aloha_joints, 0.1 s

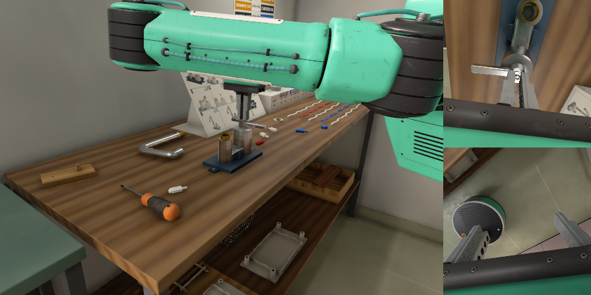R joints 1 114 14 103 117 -98 18, 443 -520 326, 0 0 -100, 0 -100 0, 110. L joints 98 49 -96 114 -85 88 0, 526 212 127, 0 -1 -100, 90 43 0, 8. Torso joints 597. Base. Camera -168 676 351, 81 -46 -36, -49 -87 1
[1.717, 0.859, -1.670, 1.990, -1.482, 1.532, -0.002, 0.07, 0.024, 1.987, 0.244, 1.801, 2.042, -1.715, 0.312, 1.00, 0.597, 0.000, 0.000, 0.000]

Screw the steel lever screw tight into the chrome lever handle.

[1.709, 0.862, -1.661, 1.993, -1.484, 1.538, -0.184, 0.00, 0.025, 1.987, 0.244, 1.802, 2.042, -1.716, 0.313, 1.00, 0.597, 0.000, 0.000, 0.000]
